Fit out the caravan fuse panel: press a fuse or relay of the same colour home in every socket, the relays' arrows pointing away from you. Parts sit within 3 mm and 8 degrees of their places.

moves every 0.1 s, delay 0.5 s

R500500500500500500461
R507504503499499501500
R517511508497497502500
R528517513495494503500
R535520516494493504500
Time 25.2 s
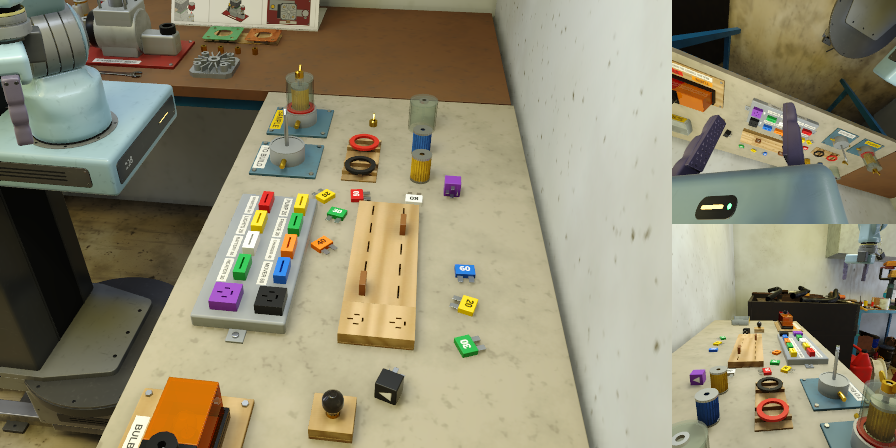C537 R405589416497599489454509588072e385500491

R540523518494492505500
R542524519493492506500
R541523519493492506500
R541521519493492505500
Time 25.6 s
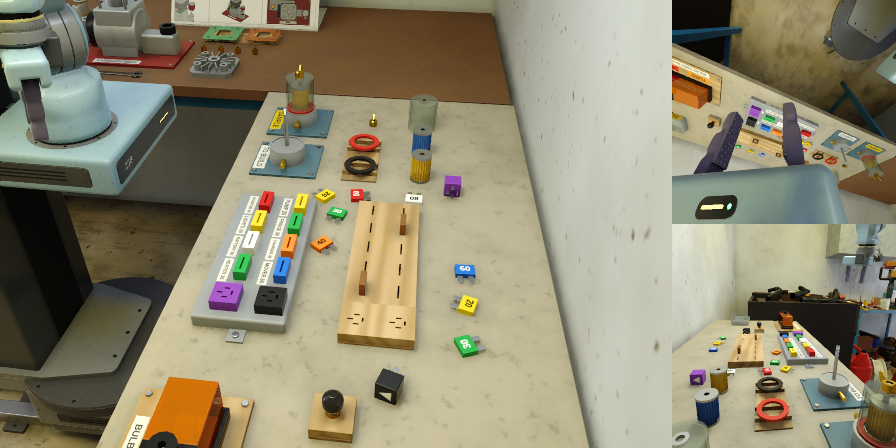C537 R411593419495599484450511586035e387500491

R542521519494492506500
R542520519494492506500
R543521518493492506500
R542520519493492506500
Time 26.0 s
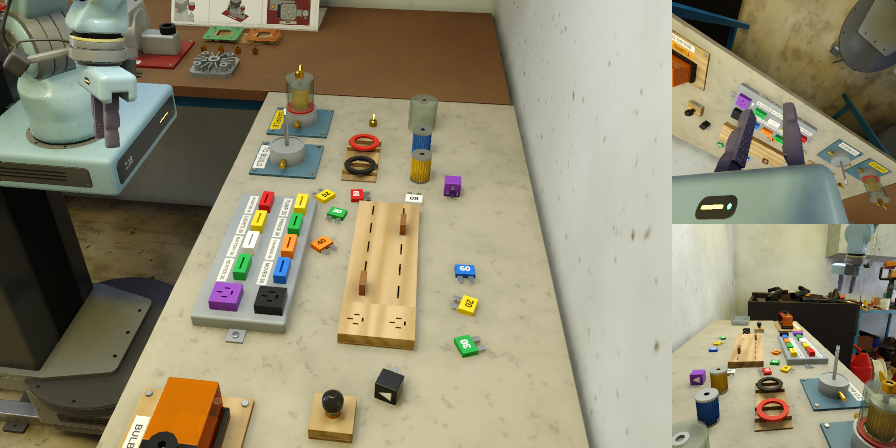C537 R429603427489596474439515578033e396502491

R542520519494492507500
R542520519494493507500
R541520519494493507500
R541520519495493507500
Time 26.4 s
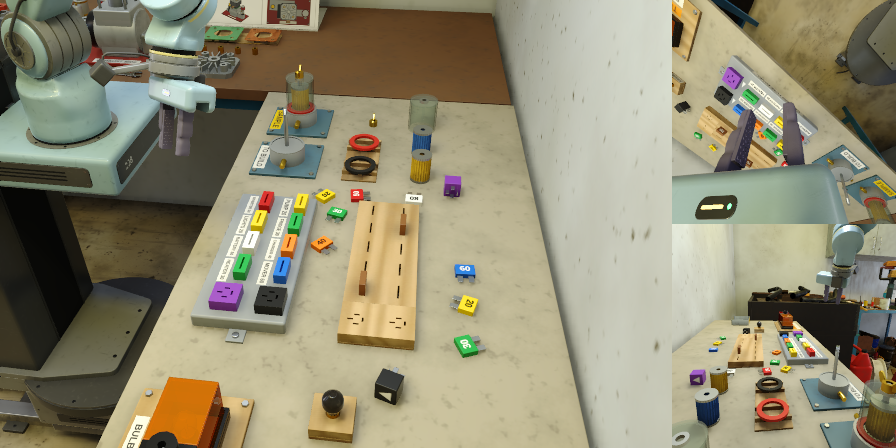C537 R447612436485592463428516568033e411507492

R542522519495493508500
R542524518494493508500
R540526518494493507500
R538526517495494507500
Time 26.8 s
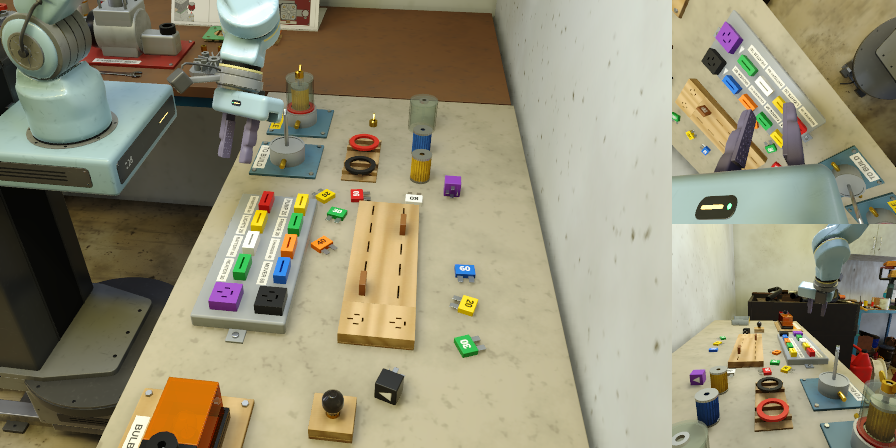C537 R465621445481586453420514558033e429515496

R537528517496494507500
R535529516496495507500
R529525513496495506500
R523520511497496505500
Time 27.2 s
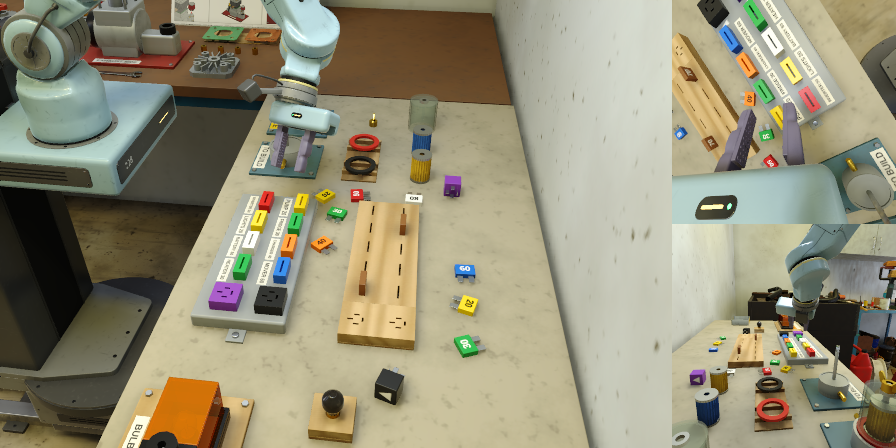C537 R482631454476579443413509548033e447528503

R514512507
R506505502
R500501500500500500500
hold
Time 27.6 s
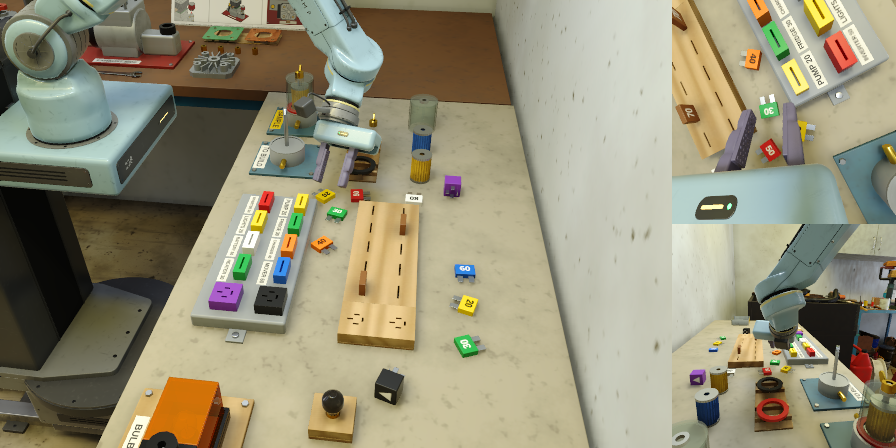C537 R497643461473572436409502541033e460545509

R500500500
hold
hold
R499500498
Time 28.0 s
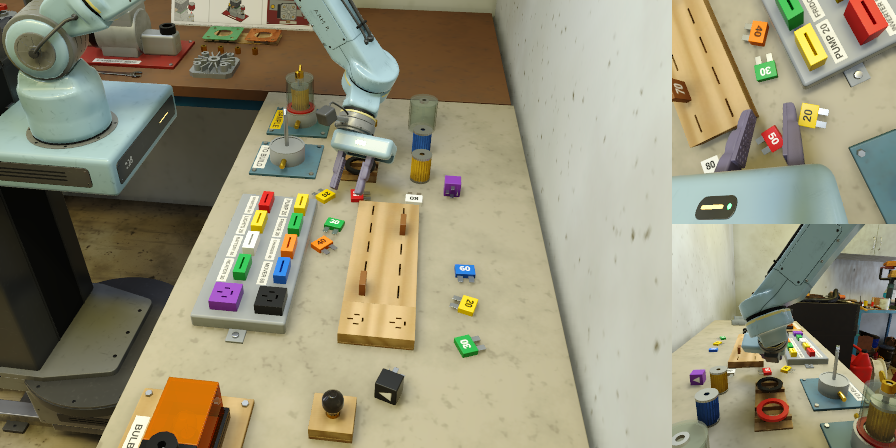C537 R501647462472571435408501540033e463549510

R497500491497499501500
R495500484495498502500
R495500483495497502500
R496500485496498502500
R497500491497499502500
hold
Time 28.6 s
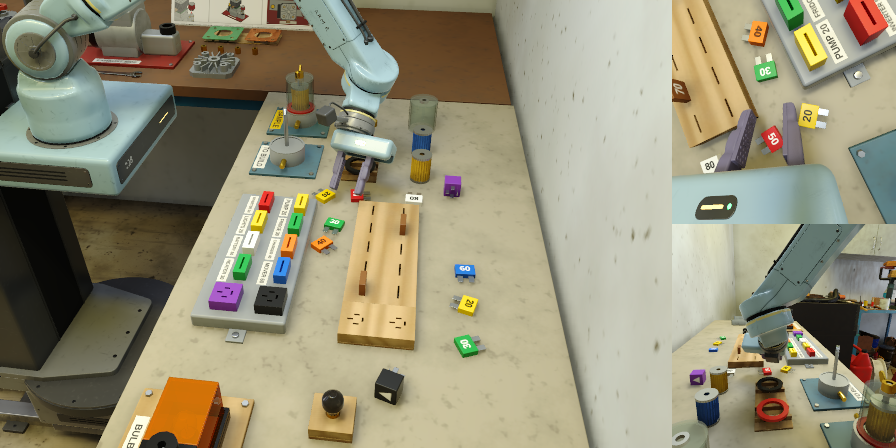C537 R501646462473570435408501539033e463550510

hold
hold
hold
R497506494
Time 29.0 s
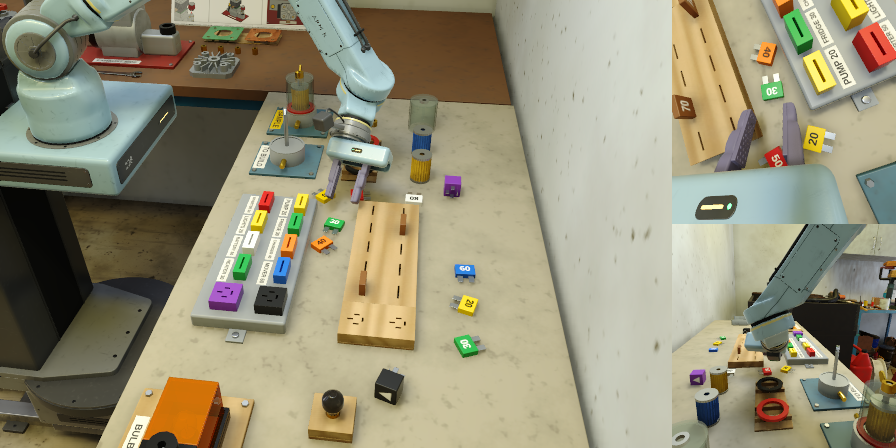C537 R499647455473565429407500536033e464551510

R494513487500499499500
R493516484
R495514486
R496512489
R496510492
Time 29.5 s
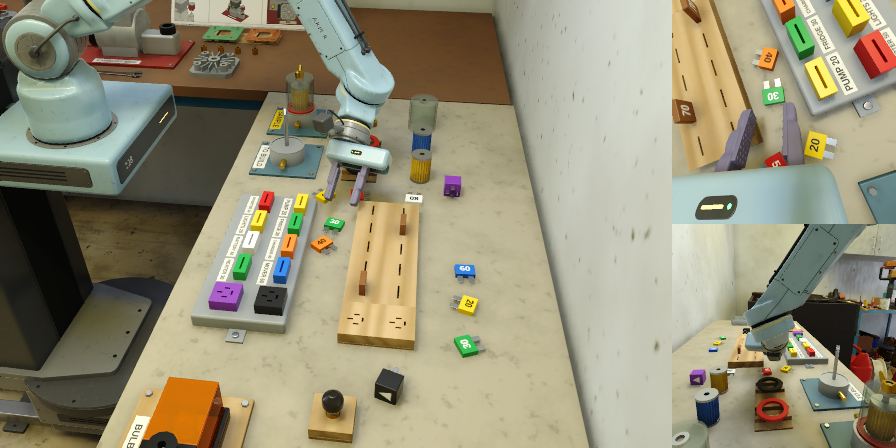C537 R499647455473564428407500536033e464552510

R497507494
R498507494500500501467
hold
hold
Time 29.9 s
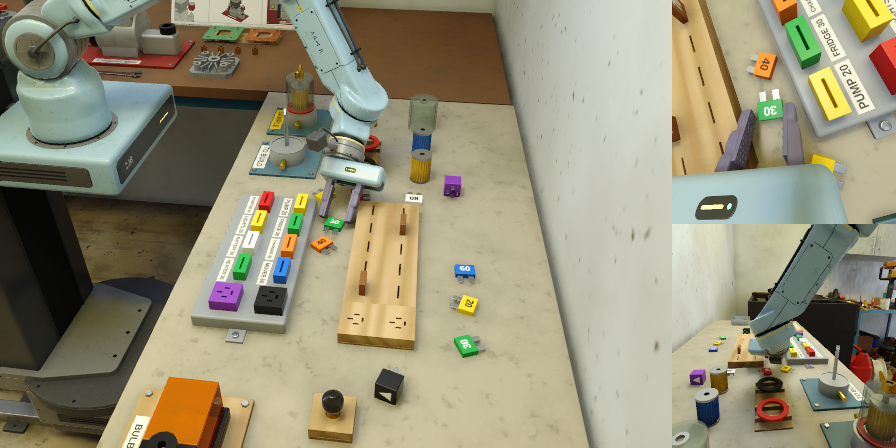C537 R496653448474565428406501535033e466555507

hold
hold
hold
hold
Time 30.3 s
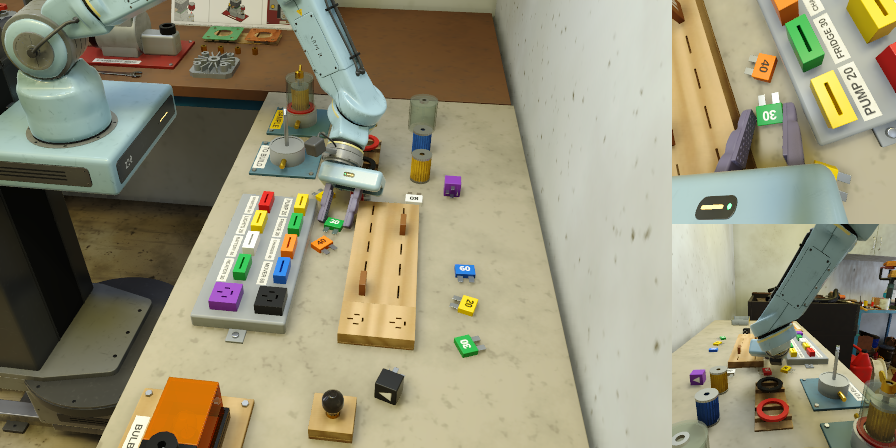C537 R496653448474564428406501535031e466556507

hold
R497507494500500500510
hold
hold
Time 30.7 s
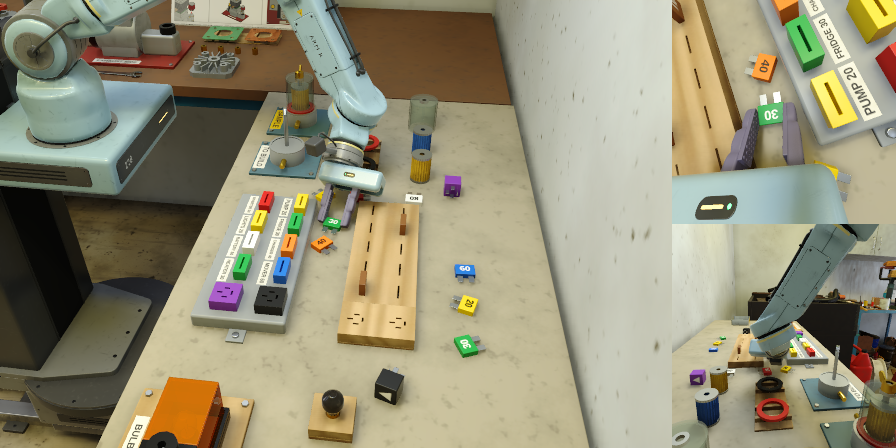C537 R496653448474564428406501535028e466556507

hold
hold
hold
hold
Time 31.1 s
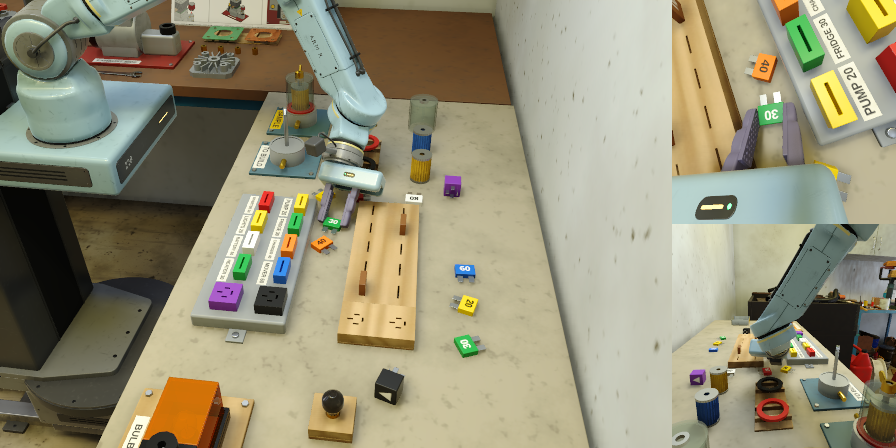C537 R496653448474564428406501535033e466555507

hold
hold
hold
R501500501501501501500
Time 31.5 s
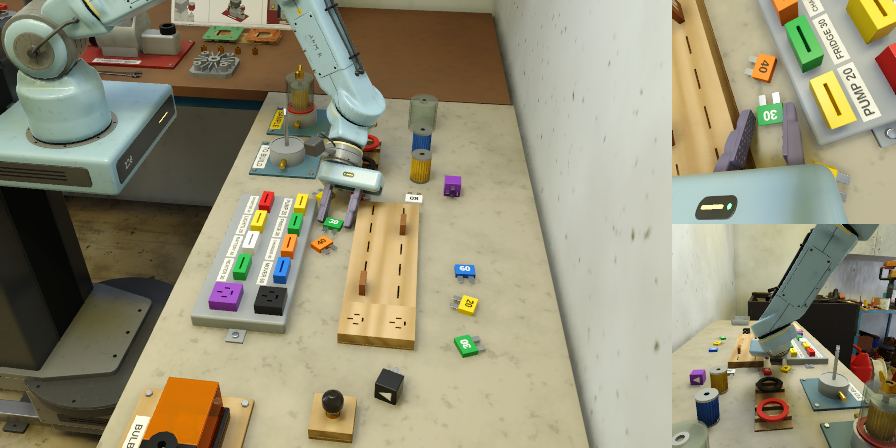C537 R496653448474564428406502535034e466555507

R504493508501501502500
R508487512
R510485515500500500500
R505491509
R502497503
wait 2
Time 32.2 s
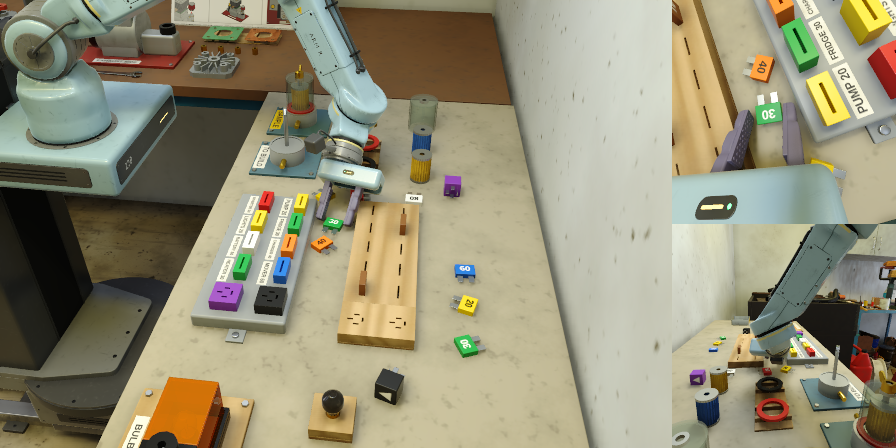C537 R497651451473564429407500536038e465554508

hold
R500498503500499500496
R501497505
R501498504500499499500
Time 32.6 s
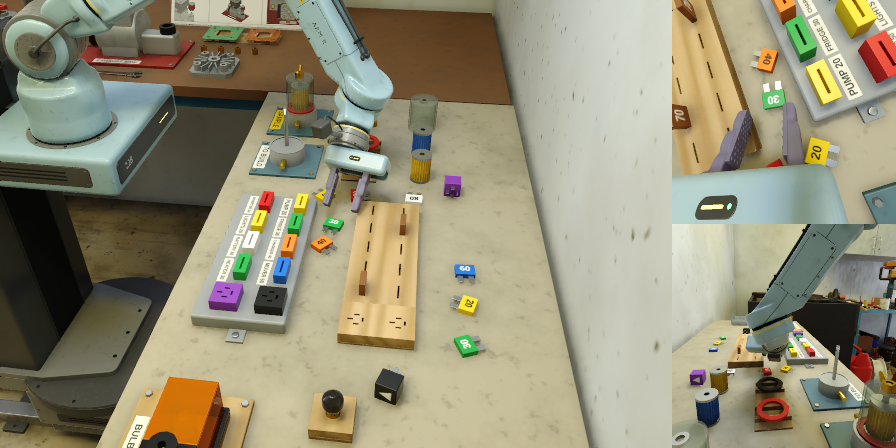C537 R498648453473564429407500536038e465552510

hold
hold
hold
hold
R499497499504500499500
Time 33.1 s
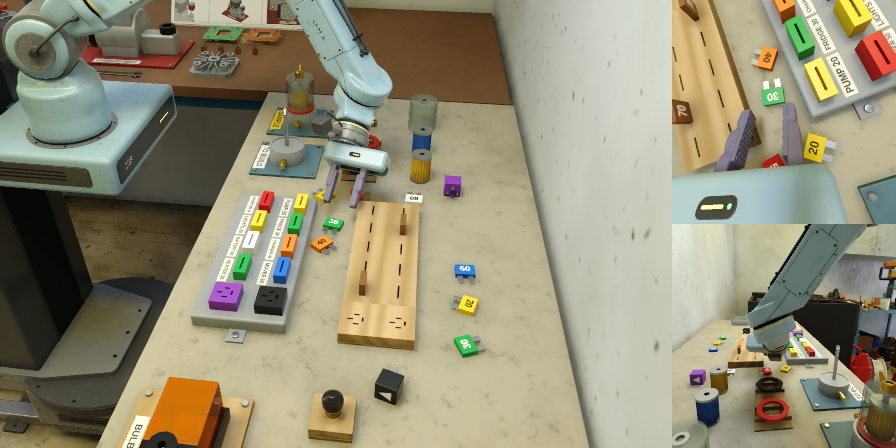C537 R498647455474565428406500535034e464551511

R499493497509500497500
R498492495513500495500
R498494496516500494500
R498496496517500493500
R498498495517500493500
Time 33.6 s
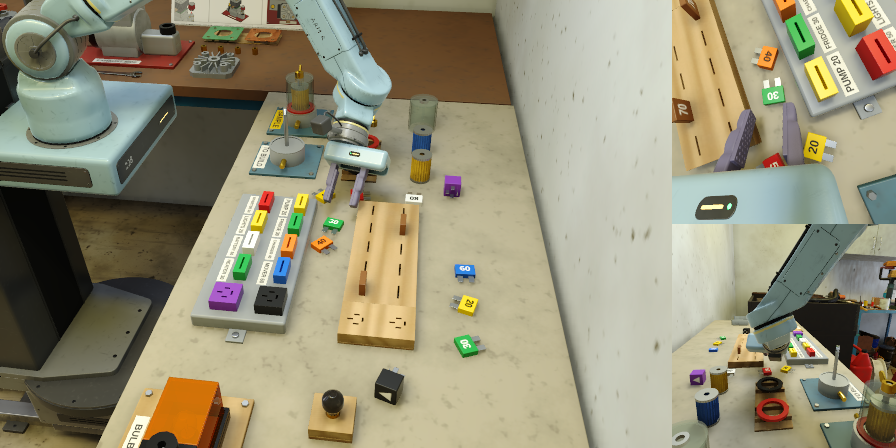C537 R498647455474565429406501534034e464551511

R498501496517500493500
R498503496517500493500
R498506496517500494500
R498509496516501494500
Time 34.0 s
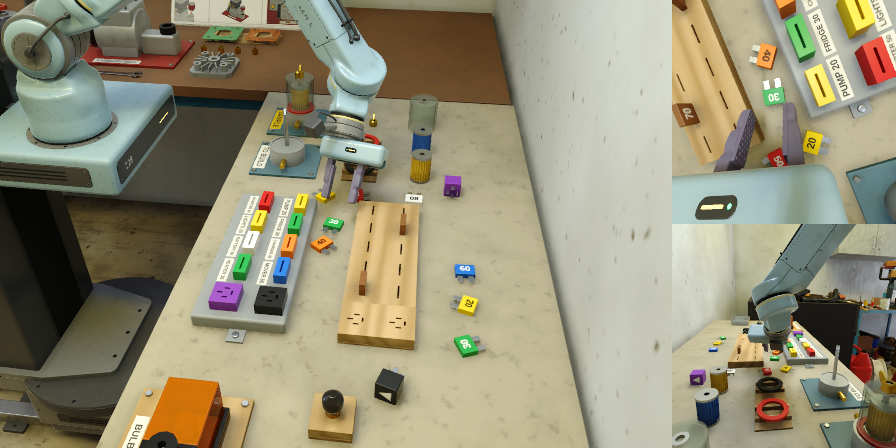C537 R498644453480582446406500535034e457541498

R499510496514501494500
R499510498510500496500
R499506499506500498500
R500502500502500499500
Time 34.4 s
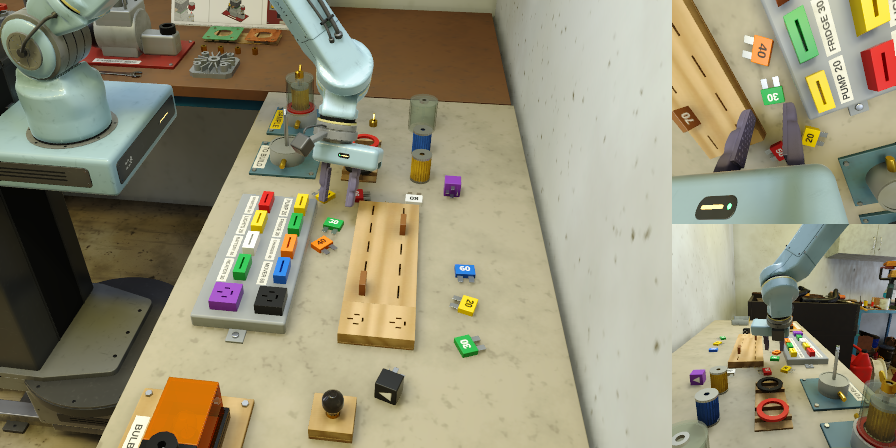C537 R497645451489594468406500534034e450537483

R500500500
hold
hold
R500509501
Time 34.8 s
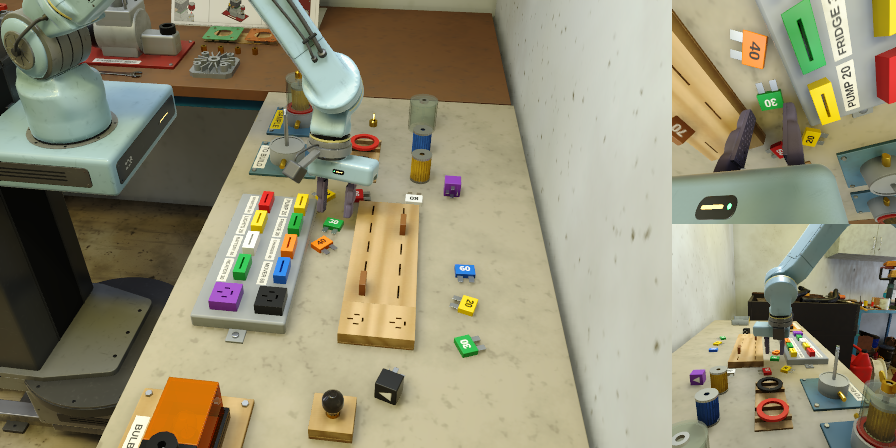C537 R496649450494598483406500535034e446538472

R501517503
R501519502
R501515500
R500510500
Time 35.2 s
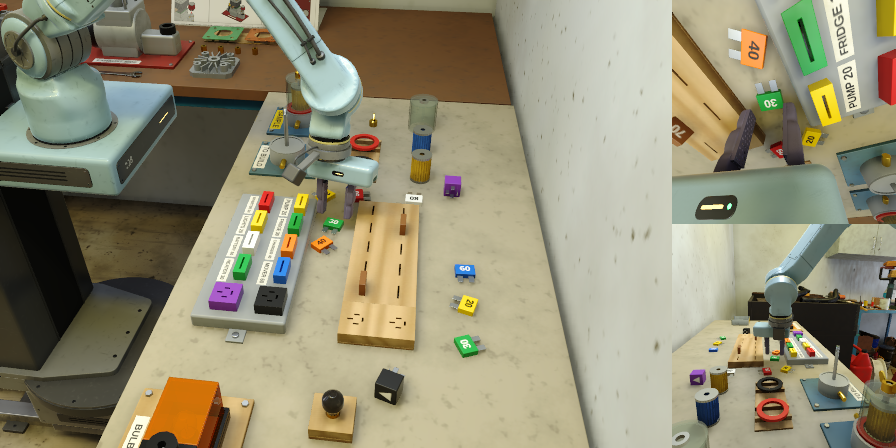C537 R496649450495598484406501535034e446538472

R500510500501500501466
hold
hold
hold
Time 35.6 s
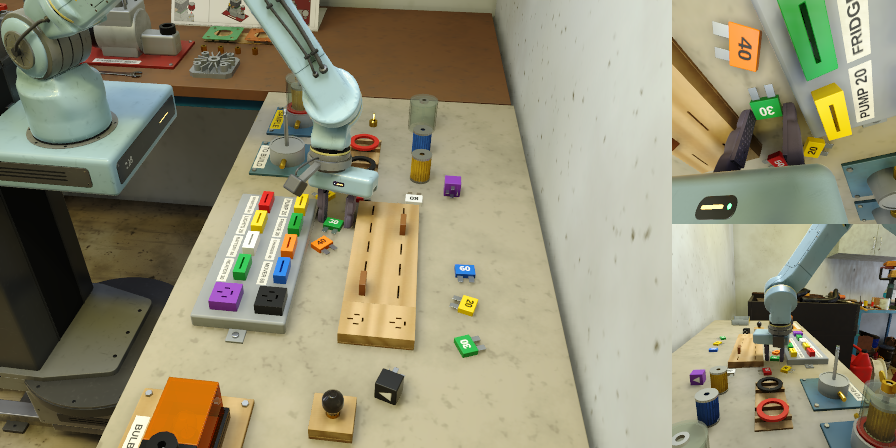C537 R497654451495598483406501535034e448541472

hold
hold
hold
hold
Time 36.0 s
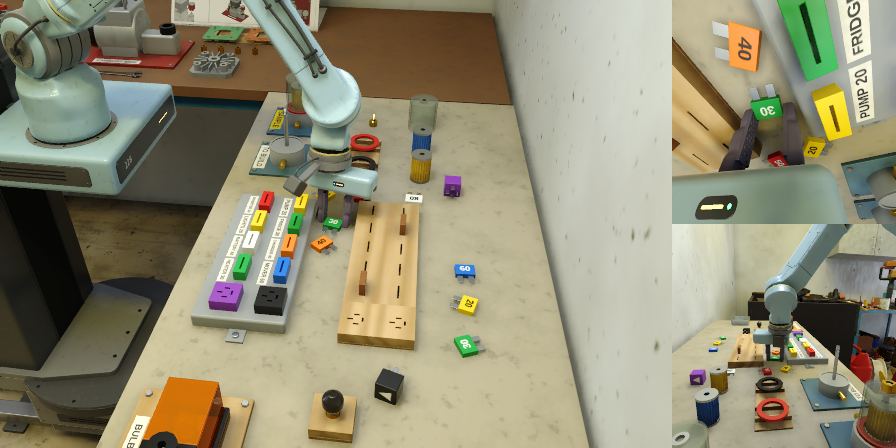C537 R497654451495599484406501535028e448542472

R500510500500500501510
hold
hold
hold
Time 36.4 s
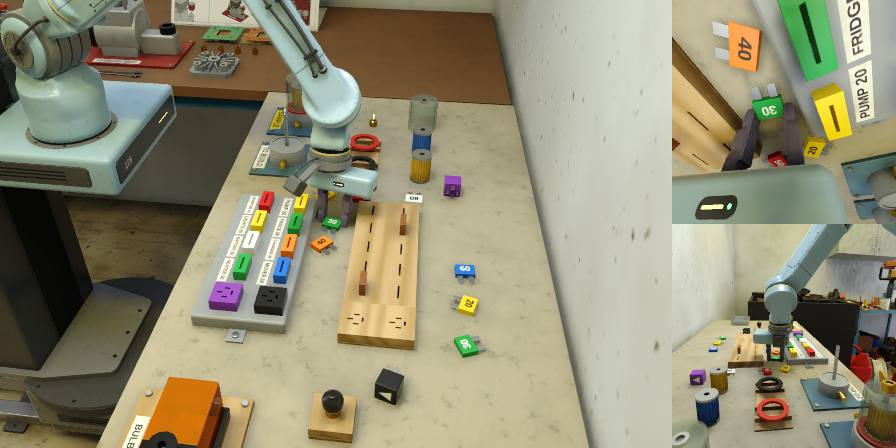C537 R497654451495599484406501535028e448542472

hold
hold
R501501502
R503493504
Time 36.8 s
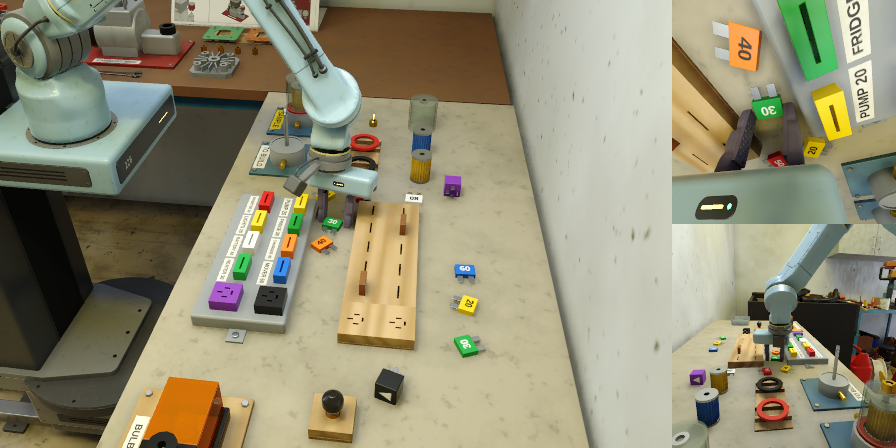C537 R497654451494599484406501535038e449542472

R502491504
hold
hold
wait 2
R501489501495500502496
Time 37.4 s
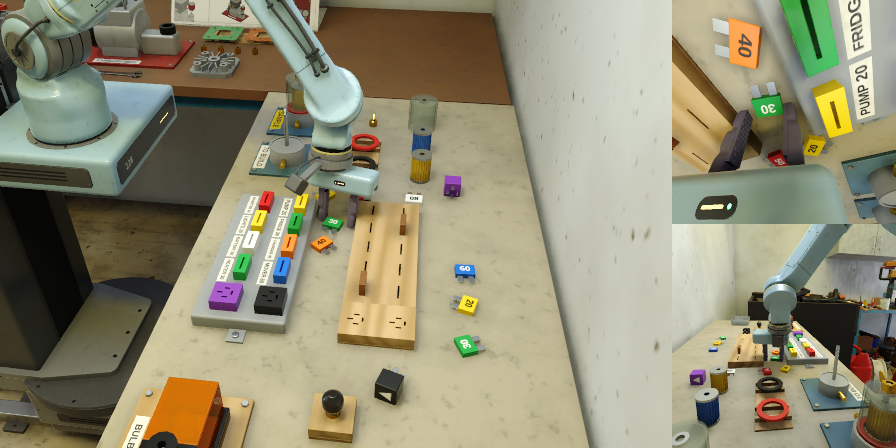C537 R497652452494599484406500535038e448540473

R502480502489501505500
R502479505485501506500
R502485504483501507500
R502491504482501507500
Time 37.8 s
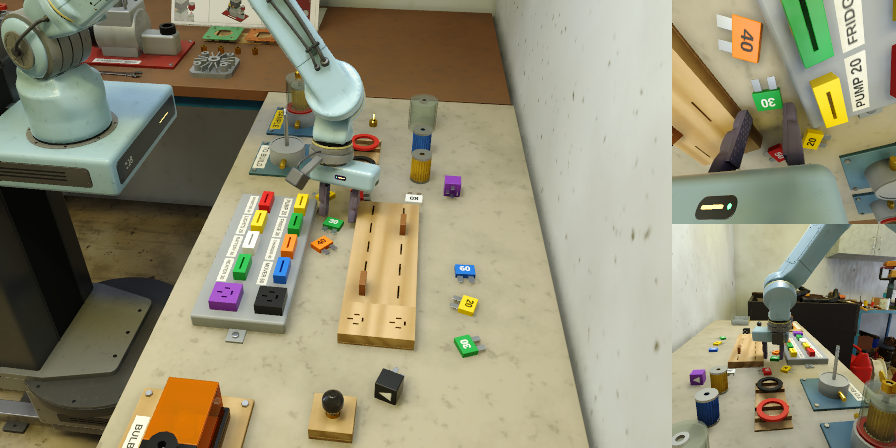C537 R497652452494599484406500535038e448540473

R502497505482502508500
R502502504482502508500
R502505504483501507500
R502507504486500506500
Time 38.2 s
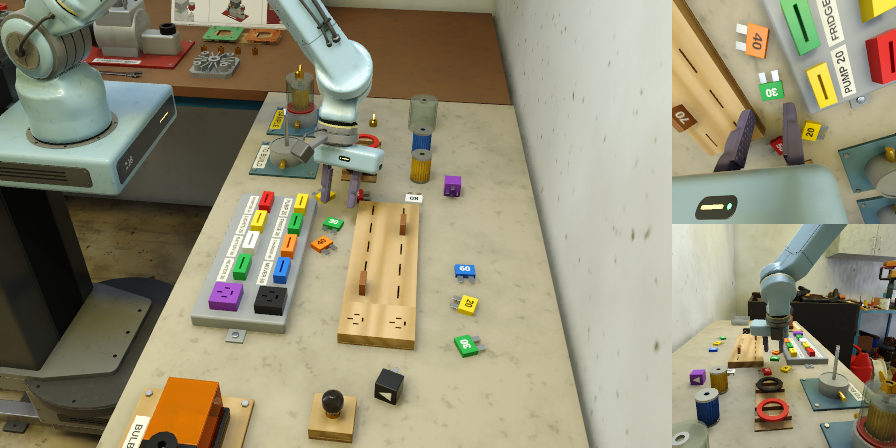C537 R498644453486593465407500536034e451537487

R501508503489500504500
R500505501493500502500
hold
R500500500
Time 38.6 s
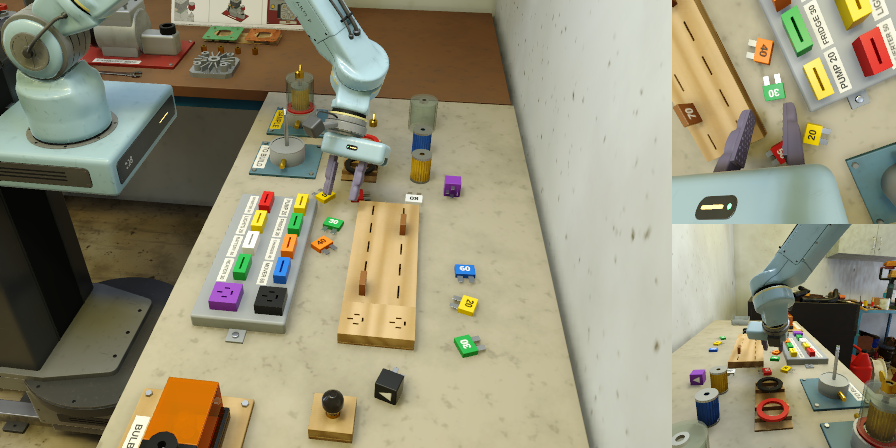C537 R499644455476578443408500539034e459544502

hold
hold
hold
R499497498506500498500
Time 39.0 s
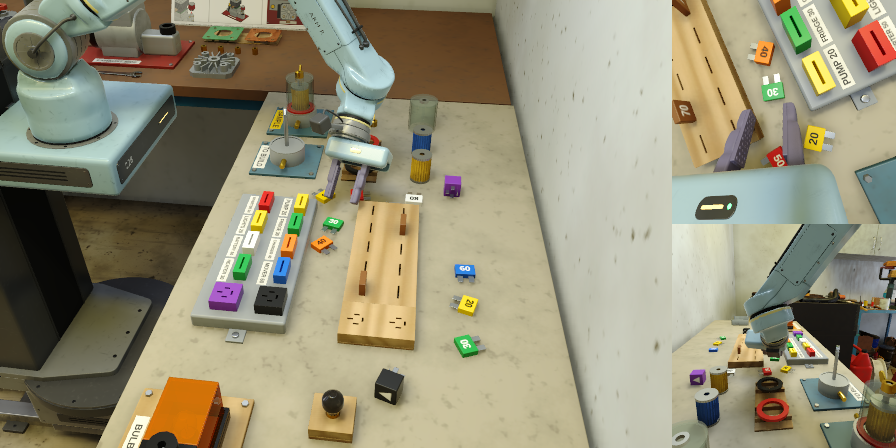C537 R499646456473570434408501539034e462549507

R498493497511500496500
R497492494514501494500
R498495495516500492500
R497497494518500492500
R497500494518500492500
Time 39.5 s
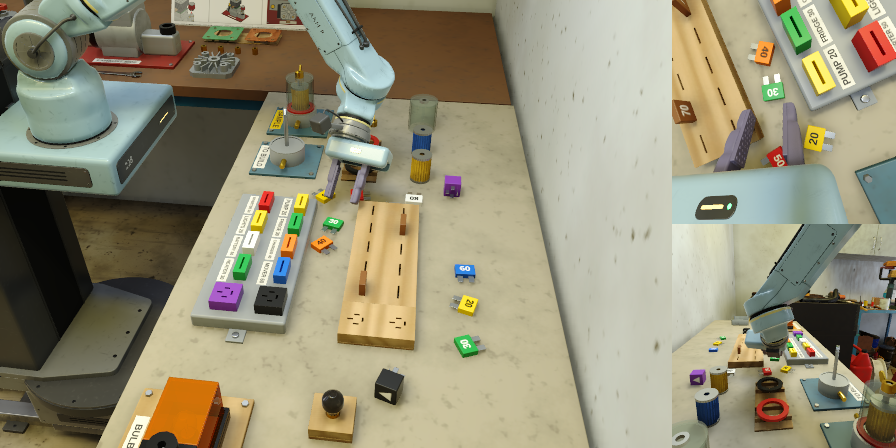C537 R499646456474573437408500539034e462547506

R498506495518500492500
R497510495517500492500
R498512495514500493500
R499513496511500495500
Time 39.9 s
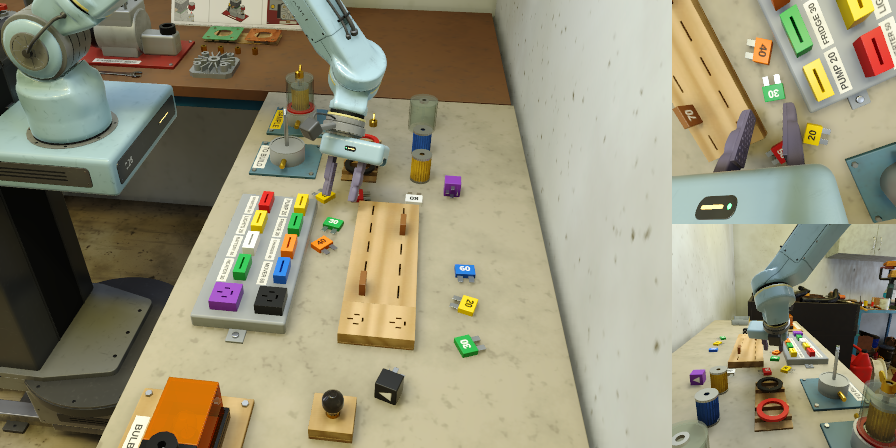C537 R498643453481588456408500539034e454539493

R499509498506500497500
hold
R500500501
hold
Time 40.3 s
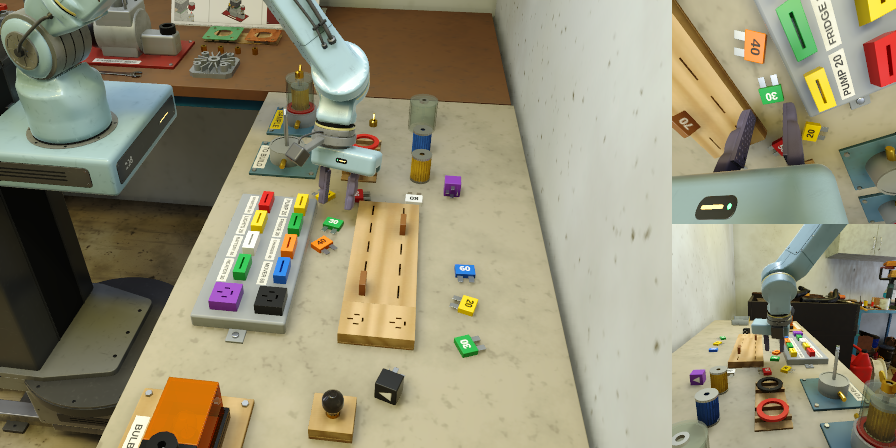C537 R497647451491597478408501539034e448537477

hold
R500509502501500501500
R501517503
R501519502
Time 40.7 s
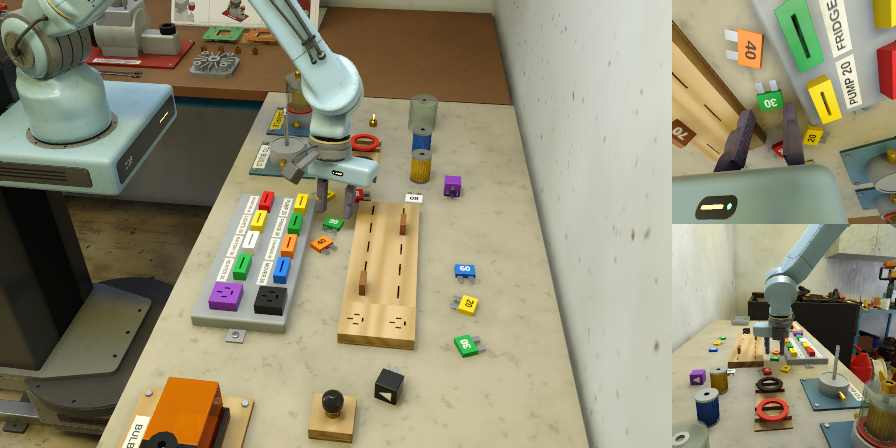C537 R497649451494598483408501539034e446538473

R501515500
R499510499
R499511499500500501490
R499511499500500501466
hold
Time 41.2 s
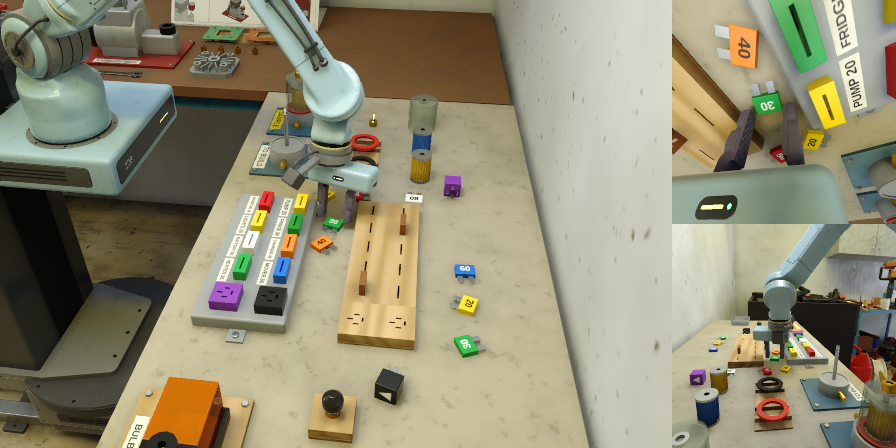C537 R497653451493599484408500539034e449542473

hold
hold
hold
hold
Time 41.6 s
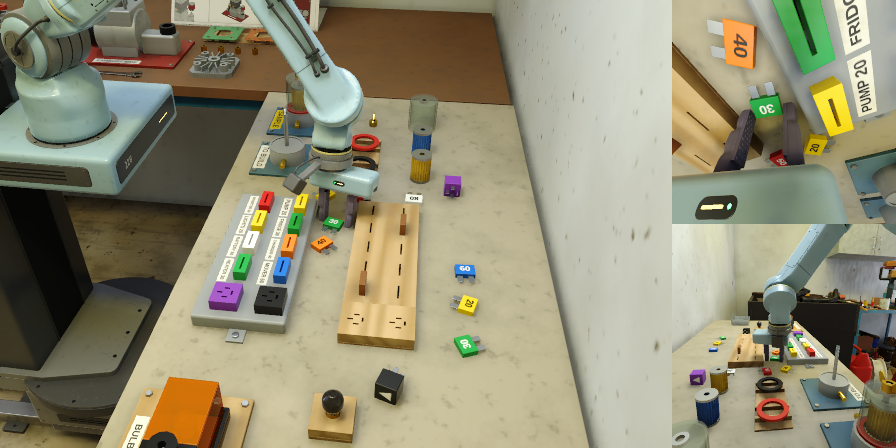C537 R497654451494599484408501539034e449542473

hold
R499511499500500501510
hold
hold
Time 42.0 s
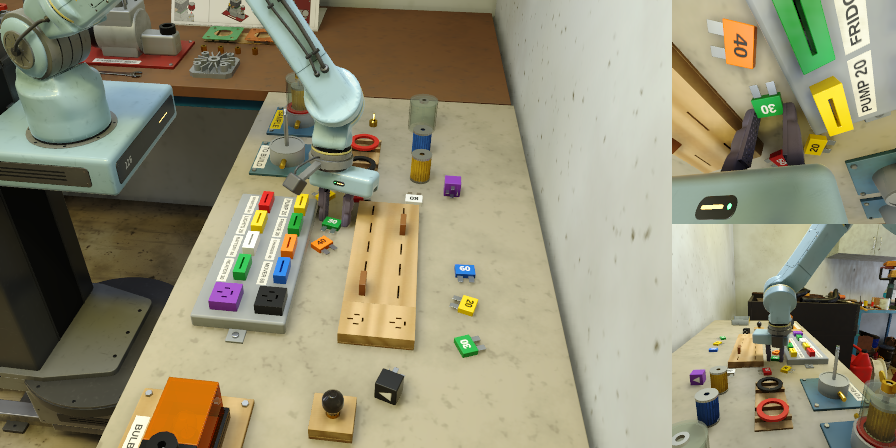C537 R497654451494599484408501539028e449542473

hold
hold
hold
R500501501
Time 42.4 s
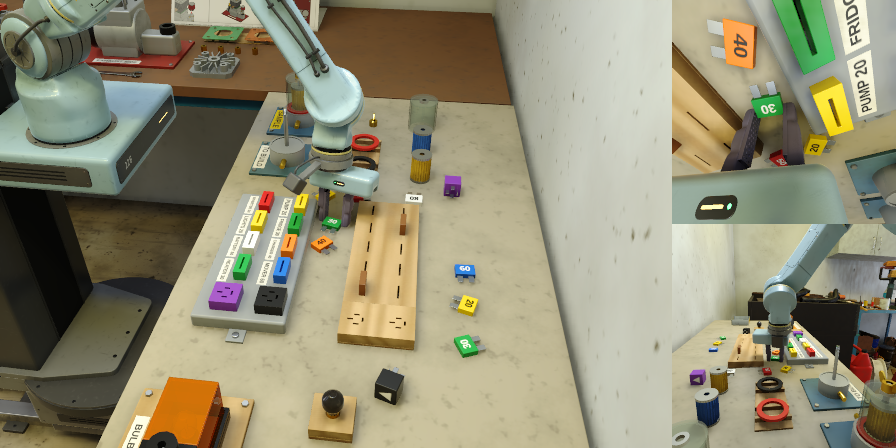C537 R497654451494599484408501539035e449542473

R501493502500501501500
R501491502
R500494501
hold
hold
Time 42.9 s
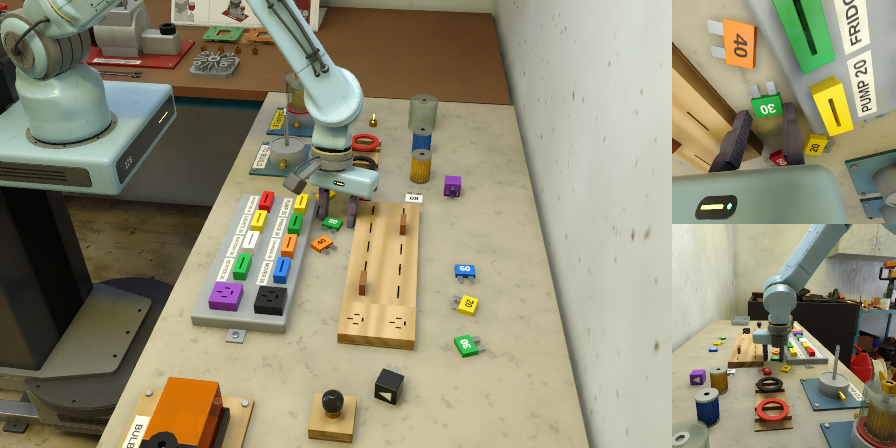C537 R497654452493599484408500539038e449542473

hold
R499495500
R498491500
R499493500500500499500
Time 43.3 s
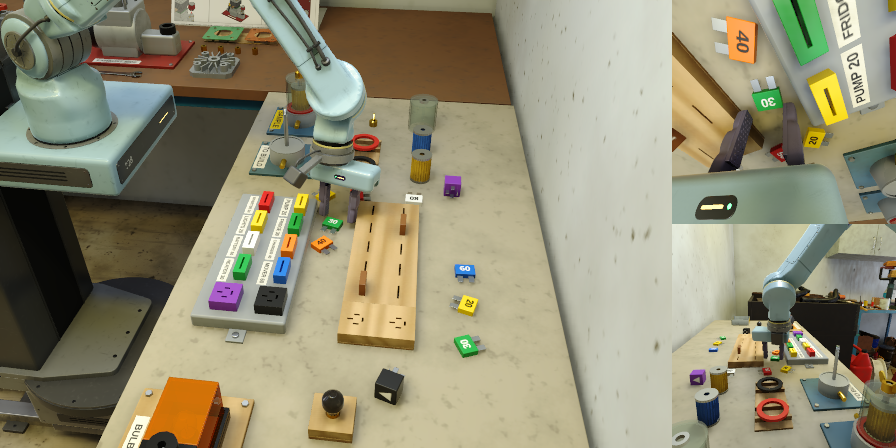C537 R497652452493598484408500540038e448540474

R500498500
hold
hold
hold
R499509499
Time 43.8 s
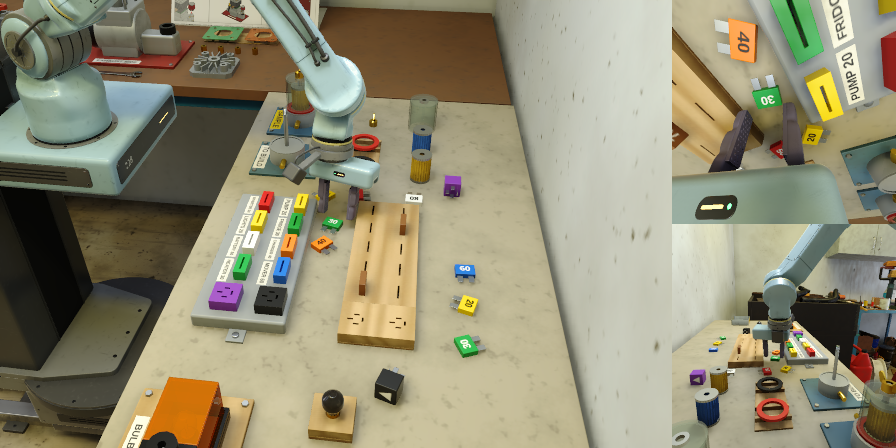C537 R497649452493598484408500540038e447538474

R499517498500501501500
R499519498
R500514498
R499510499500500500503
R499510499500500501462
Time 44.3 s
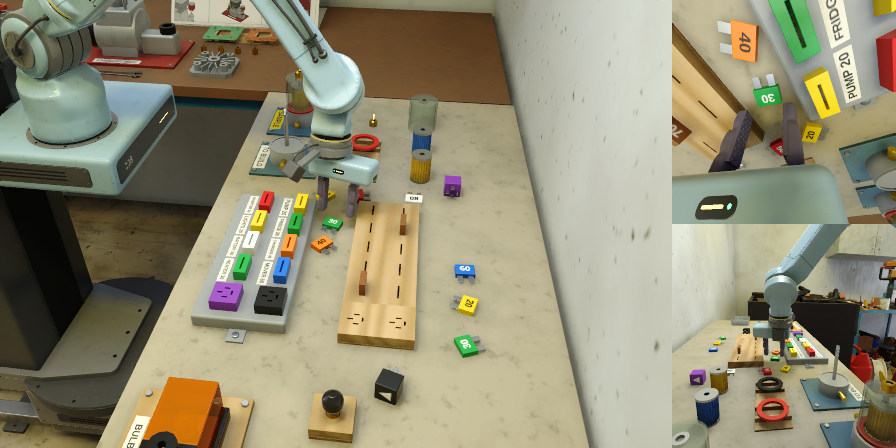C537 R497650452494599484408501540038e447539474

hold
hold
hold
hold
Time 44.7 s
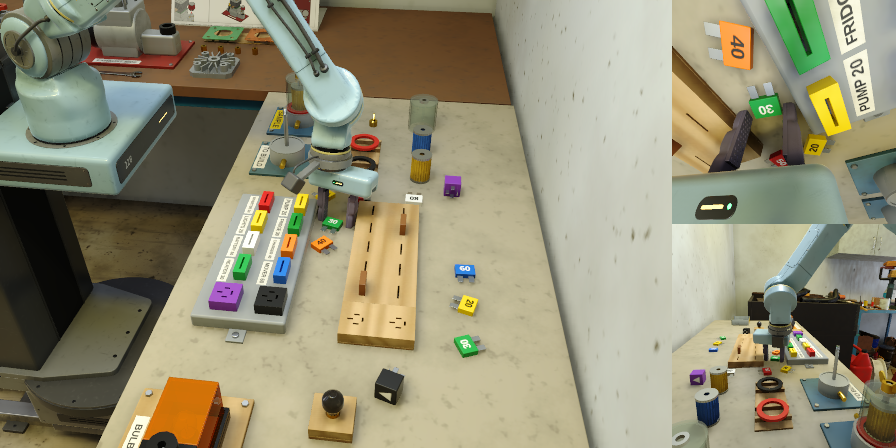C537 R497654452494598484409501541040e449542473

hold
hold
hold
hold
hold
